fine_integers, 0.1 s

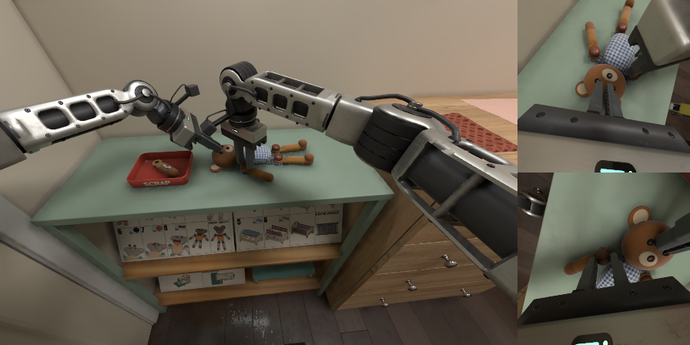R 533 -2 37, 1 -1 -100, 71 70 0, 25. L 583 78 56, 19 -64 -74, -96 -28 0, 6. Base. Camera 121 -7 372, 74 -6 -68, -8 -100 0
53317,-234,3735,12055,28905,-54,2498,58288,7803,5648,20680,-15558,7979,630,0,0,0

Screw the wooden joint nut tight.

53439,-128,3641,13193,28435,70,3998,58280,7796,4366,20793,-15643,7776,795,-4,4,0
